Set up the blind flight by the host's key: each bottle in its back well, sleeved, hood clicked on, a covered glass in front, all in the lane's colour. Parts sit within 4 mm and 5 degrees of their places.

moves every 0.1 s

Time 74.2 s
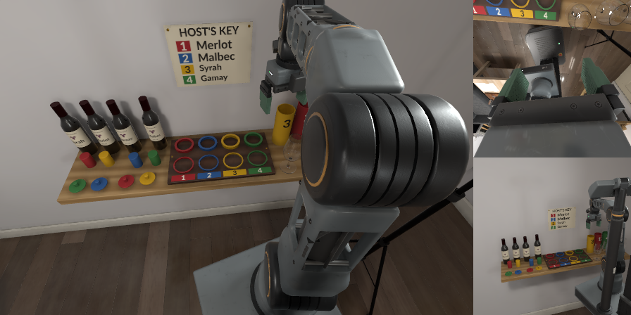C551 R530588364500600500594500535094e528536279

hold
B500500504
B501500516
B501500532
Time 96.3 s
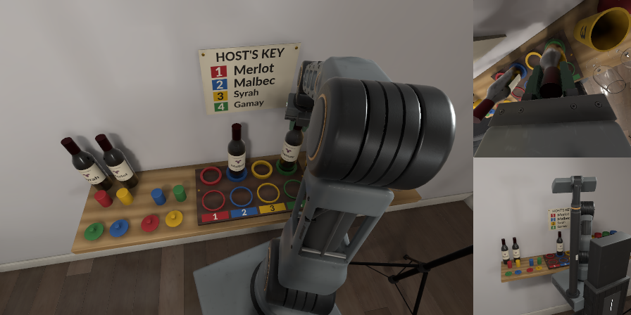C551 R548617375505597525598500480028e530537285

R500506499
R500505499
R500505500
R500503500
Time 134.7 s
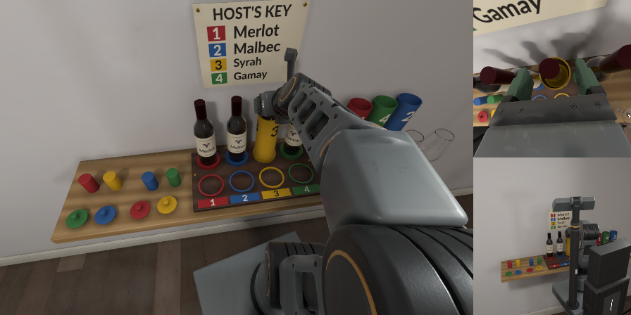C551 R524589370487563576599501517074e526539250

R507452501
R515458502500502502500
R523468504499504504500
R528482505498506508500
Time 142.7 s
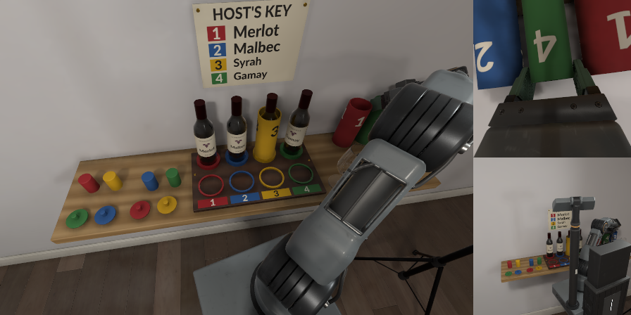C551 R619609393490574566401500485066e563553304

R500487500
R500478500
R500469500
R500459500
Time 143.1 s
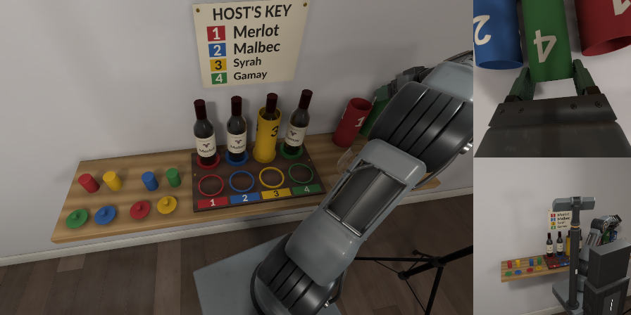C551 R619598392490574566401500485066e562552303

R500452500
R499449500
R499449500
R495449500
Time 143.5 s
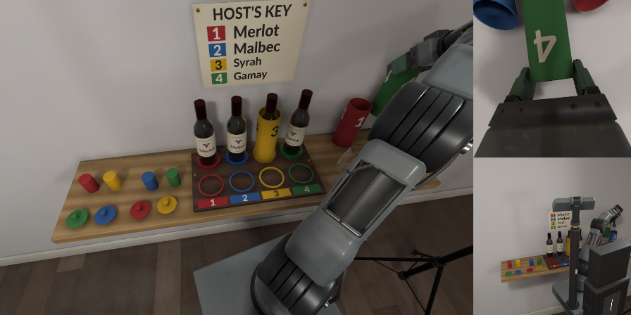C551 R618575392490575566401500485066e561551303

R490451498
R481454495
R472460493
R463467492500501500500
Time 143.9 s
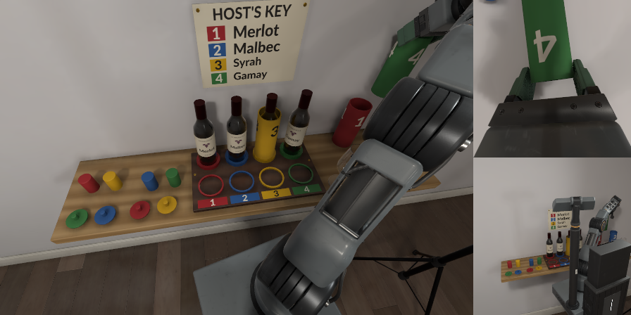C551 R608556390491575566401500486066e558549302

R458475489500502500500
R454482488500502500500
R452487487500502500500
R451489487
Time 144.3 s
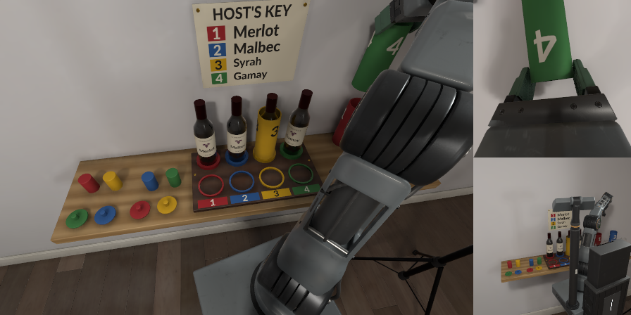C551 R587549385493574566401500489066e543540291

R452488487500501500500
R452488488500502500500
R452489488500502500500
R452489487499502500500
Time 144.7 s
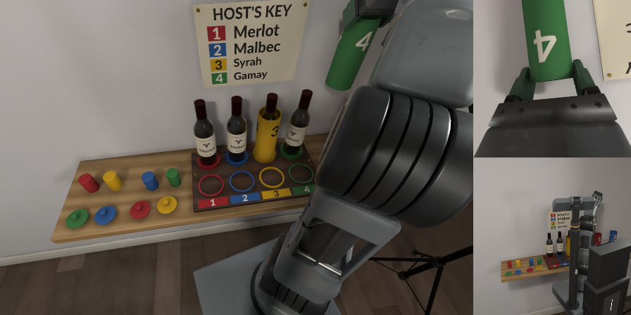C551 R566544379495574567400501492066e531536278

R454489487
R459492489500501501500
R467496492
R479503495
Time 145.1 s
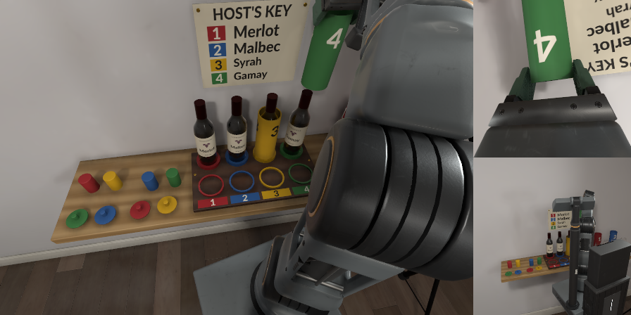C551 R549541375496574567400500494066e527536269

R489507497
R495505499
hold
hold
R501500500
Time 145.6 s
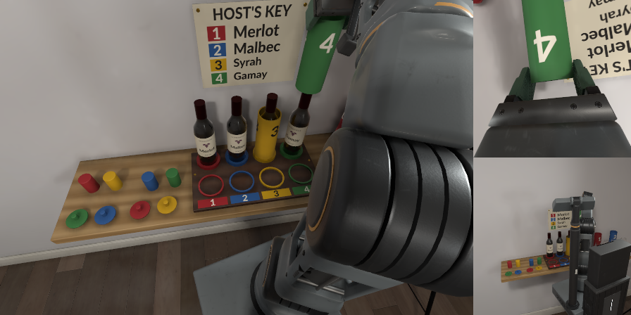C551 R547543375496574567400500494066e526536266

hold
hold
hold
R500506500
R500513500
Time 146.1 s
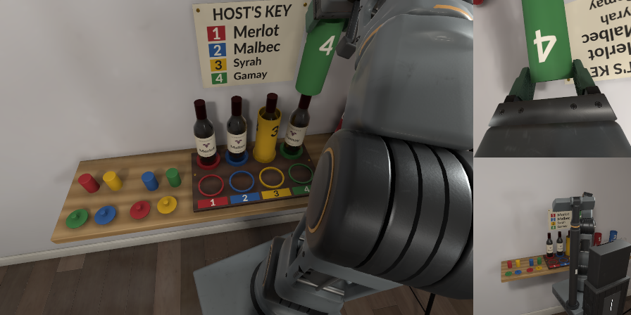C551 R547545375496574567400500494066e526536266

R500522500
R500529499
R500532499
R500531500
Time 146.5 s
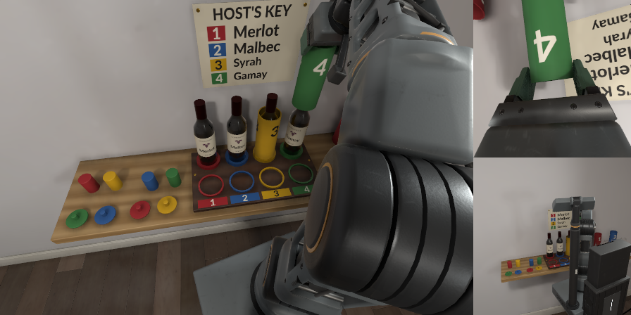C551 R547558375496574567400500494066e525536263

R500527500
R500522500
R500519499499500499500
R500519499
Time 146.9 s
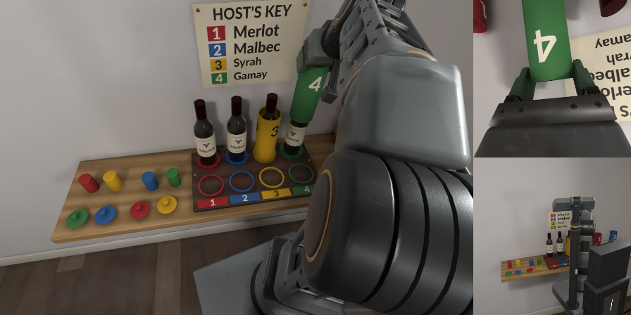C551 R547568375496575566400501494066e524537261

R500522500
R500526500
R500529500
R500531500
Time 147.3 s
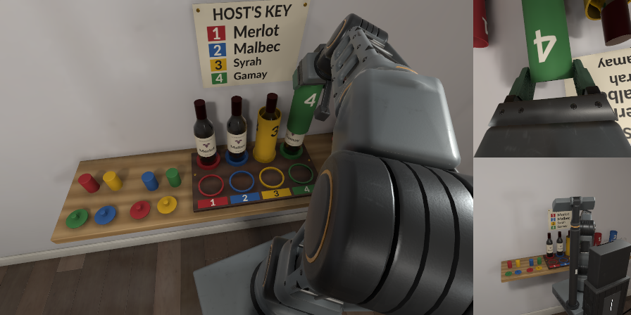C551 R547580375496575566400501493066e524537261

R500532500
R500532499
R500532499
R501531500
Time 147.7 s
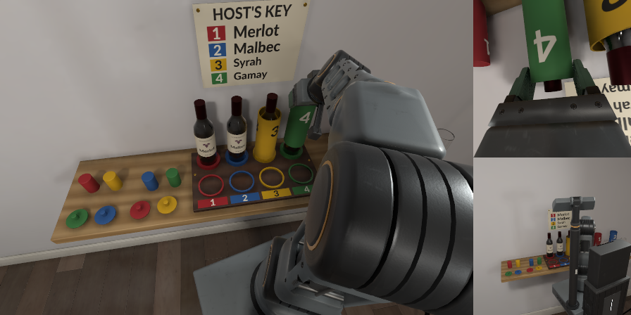C551 R547594375496575566400501493066e525536263

R501525500
R500519499
R500514499
R500510500
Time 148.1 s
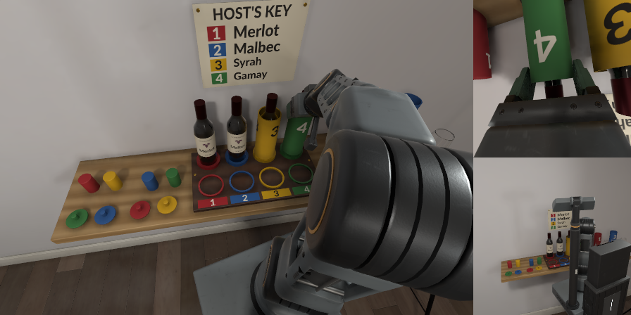C551 R547602375496575566400501493066e526536266

R500505500
hold
hold
R500501500500500500510
R500501500500500500508
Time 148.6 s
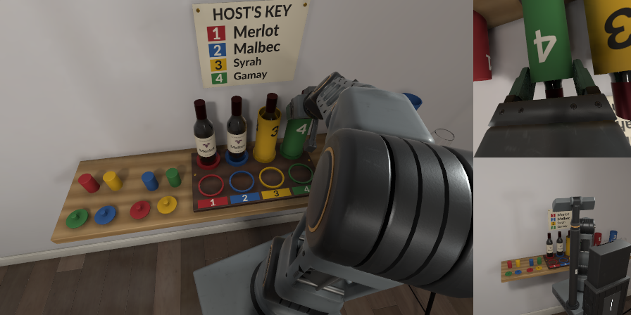C551 R547603375496575566400501493066e526536266

hold
hold
hold
hold
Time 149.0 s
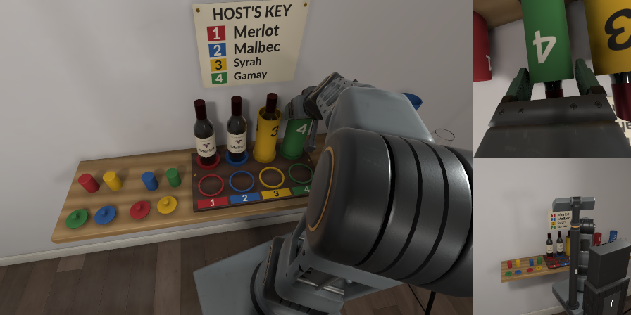C551 R547603375496575566400501493074e526536266

hold
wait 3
R500494500
R500487500
R500476500
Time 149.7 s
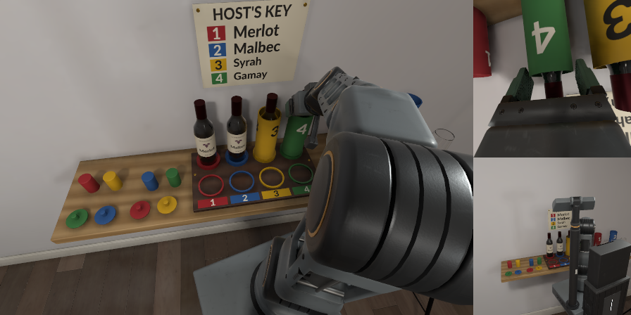C551 R547599375496575566400501493074e526536265

R501467500
R507460501
R514458502
R527465503500501500500
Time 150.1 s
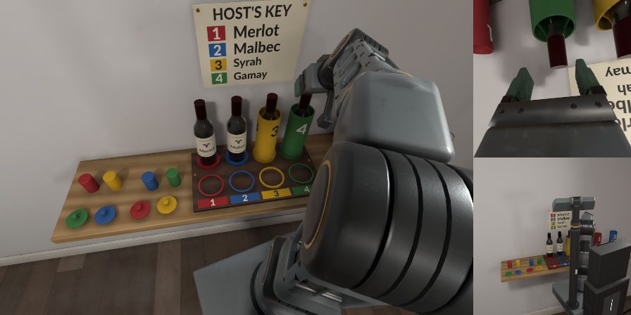C551 R552582375496575566400501494074e525536263

R538476504500503500500
R546491506500505500500
R548503506500506500500
R549510505500506500500
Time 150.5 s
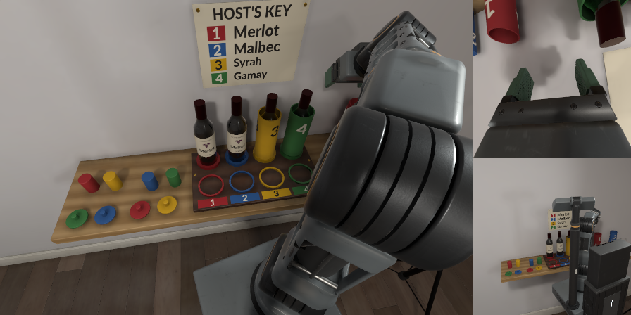C551 R572579377501575566400500501074e527536271

R548514505501506500500
R546519505501506499500
R543523504500505499500
R534528503500504500500
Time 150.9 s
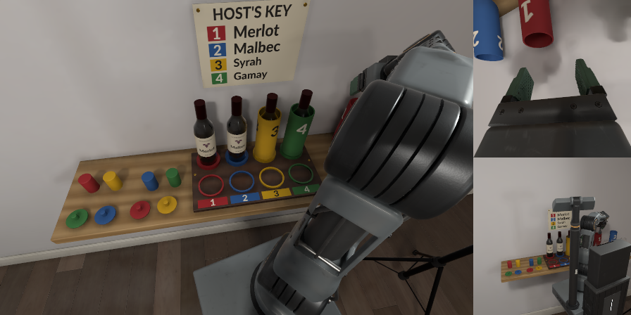C551 R592588379506575566400500509074e535537280

R524530502500503500500
R512524501
R504516500
R500508500
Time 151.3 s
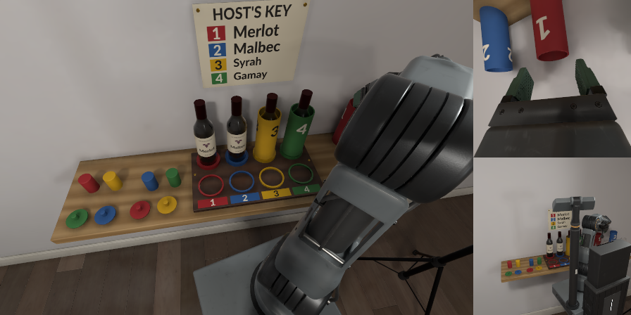C551 R597597379507575566401500510074e539538285

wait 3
R500500500
hold
hold
R500503503
R500508507
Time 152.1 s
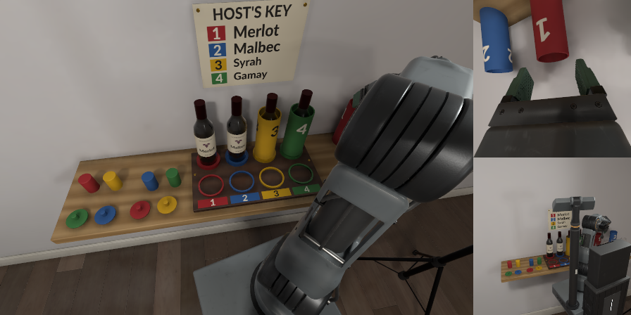C551 R597598380507575566401500510074e540538285

R501515513500501500500
R502520517
R502519517
R501516514501500499500
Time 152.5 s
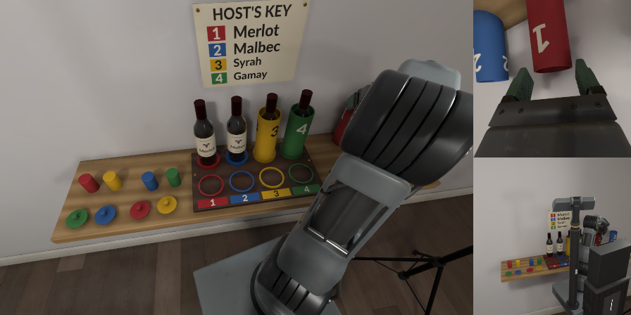C551 R598605386508575566401500511074e543540291

R501512510
R501509507
R500504504
hold
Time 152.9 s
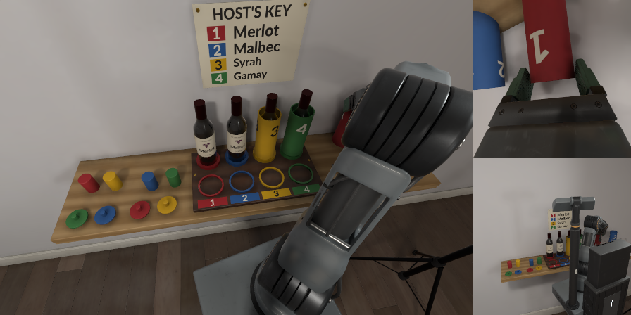C551 R598609390508574567401501511074e545542294

hold
R500500500500500500460
R500500500500500500460
R500500500500500500460
R500500500500500500460
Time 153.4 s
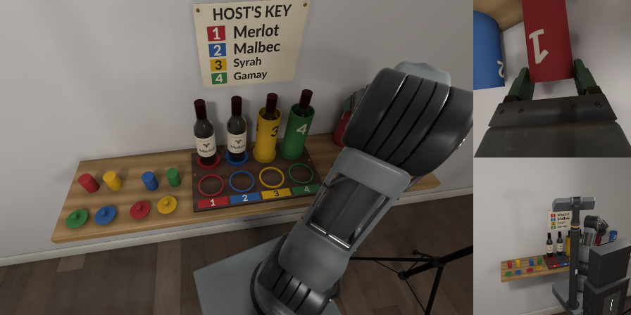C551 R598609390508574567401501511068e545542294

R500500500500500500490
R500500500500500500490
R500500500500500500490
R500500500500500500490
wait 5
R500494500
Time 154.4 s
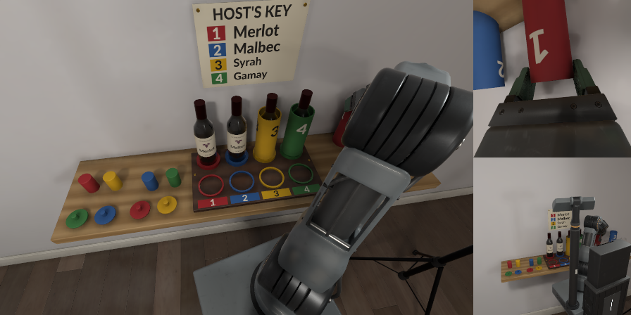C551 R598609390508574567401501511066e545542294

R500486500
R500477500
R500469500
R500458500
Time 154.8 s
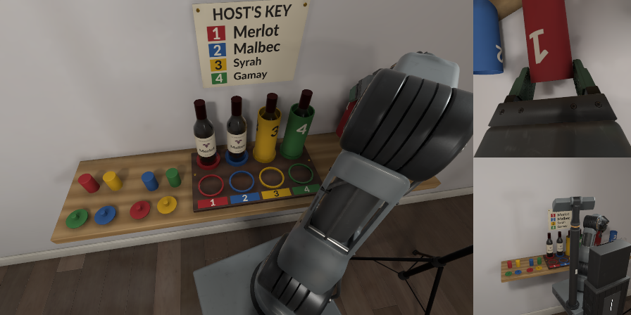C551 R598598390508574567401501511066e543541292

R500451500
R500448500
R500448500
R500448500
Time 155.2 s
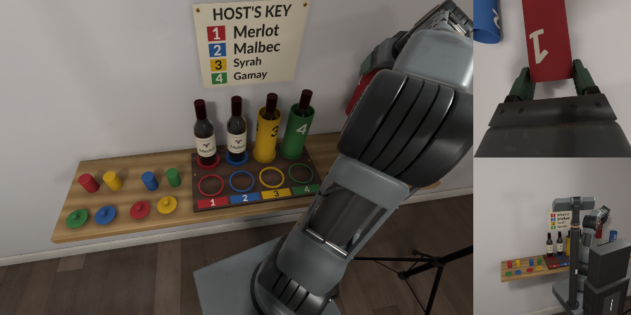C551 R598574389508574566401501511066e542540290

R499448500
R498448500
R495449500
R486453498500499500500
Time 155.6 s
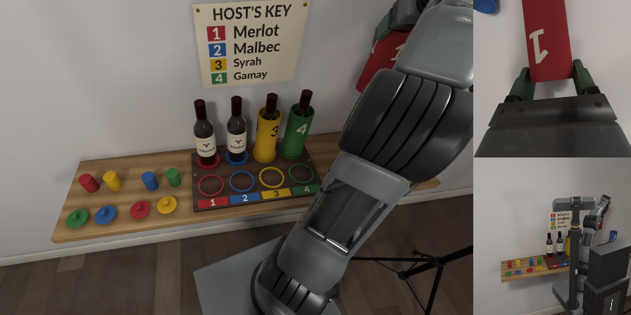C551 R597554389509574566401501512066e543540292

R476458496500498500500
R464468493500497500500
R455479491500494500500
R450490489500491501500
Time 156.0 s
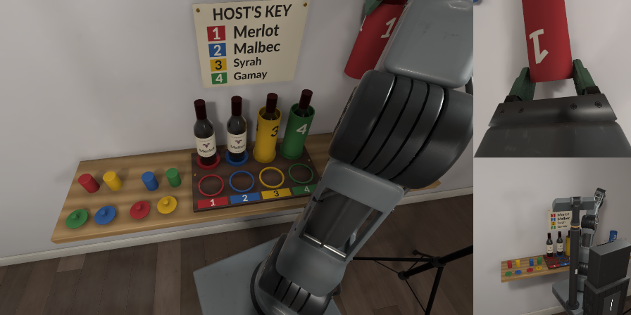C551 R579539386504574567400501505066e538539288

R449498489500489501500
R448502489500488500500
R447502489500488500500
R447502488500488500500
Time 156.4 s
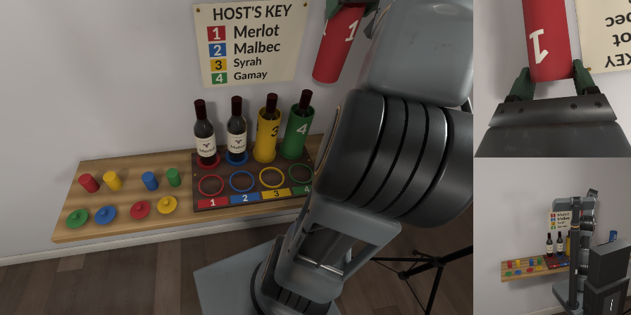C551 R556540381492574566401501487066e530536278

R448502488500487501500
R448502489500487501500
R447502489499488500500
R447503489499488500500
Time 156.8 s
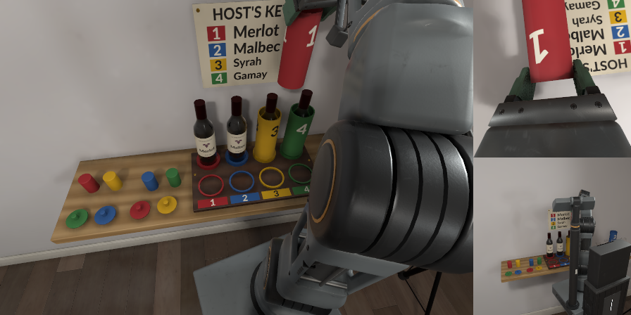C551 R532541376480575563405501469066e527536269

R448502488500487501500
R448502488500487501500
R447502489500488500500
R447502489500488500500
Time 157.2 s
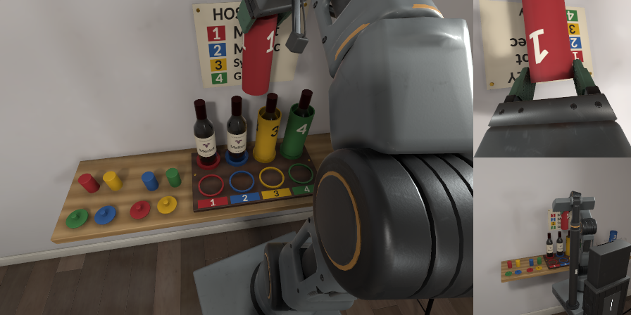C551 R509542371469575559412501452066e527536264

R448502489500488501500
R448502489500489501500
R449502489500491500500
R456502491500494500500
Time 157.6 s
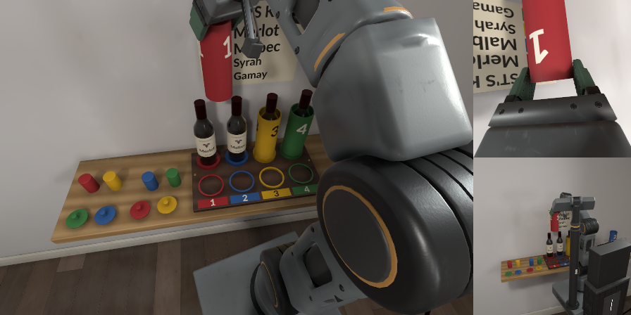C551 R486542366460575554420501439066e529536264

R465502493500497501500
R475502495
R483501497500499500500
R492500499
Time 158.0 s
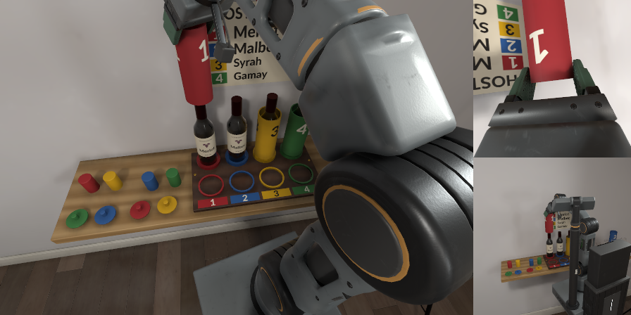C551 R476543364459574553422501438066e530536266

hold
R500499500
hold
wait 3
R500507500
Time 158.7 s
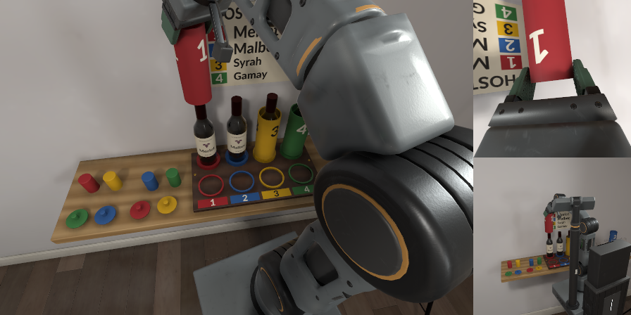C551 R476543364459574553422501438066e530536266

R500514501
R500522500
R501529500
R500532500
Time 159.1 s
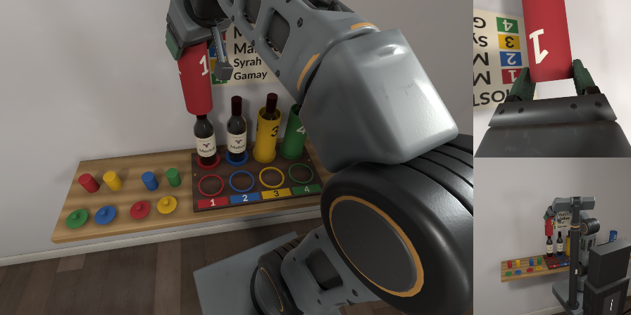C551 R476552365459574553422501438066e531536264

R500531500499500500500
R500526499
R501522500
R500520500
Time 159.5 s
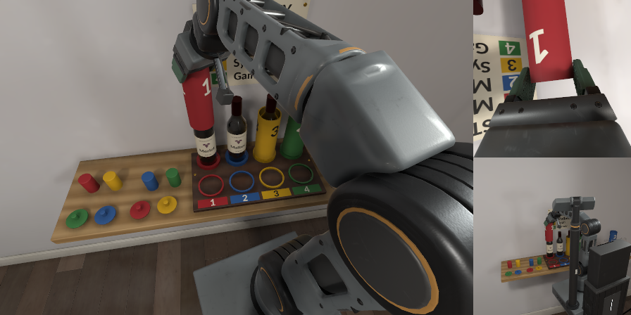C551 R476565365459575552422500438066e531537262

R500520500
R500522499
R501525499
R500529500
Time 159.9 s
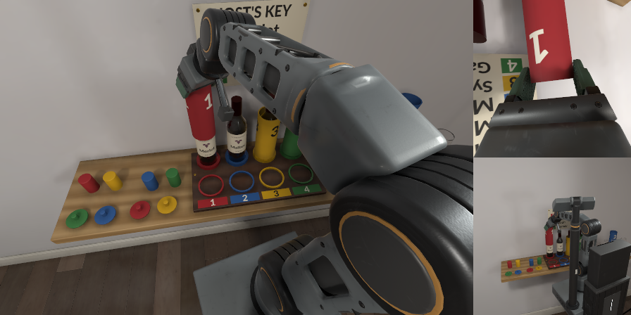C551 R476575364459575552422501438066e532537261

R500531500
R500532500
R500532499
R500532499
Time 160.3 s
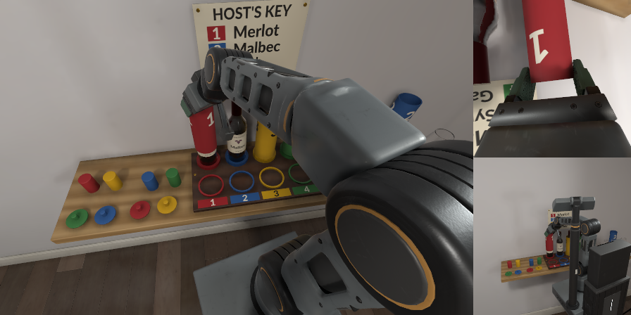C551 R476589365459575552422501438066e531536263

R500531499
R500525500
R500519500
R500514500
